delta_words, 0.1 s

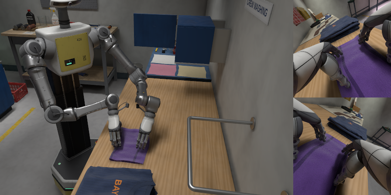R -151 906 1050, 19 98 -3, -5 -3 -100, 99, tips 9 -6 134, 25 109 135, 7 108 135, -11 109 132. L -28 906 1037, -19 98 1, 15 2 99, 99, tips 9 7 134, 25 -109 135, 7 -108 135, -11 -109 132. Base. Camera 1749, 0 51 86, 100 -1 0

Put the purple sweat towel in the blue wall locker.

R down 2 close 1t500500500m500500500r500500500 L down 2 open 1t500500500i500500500m500501500r500501500 B500500500
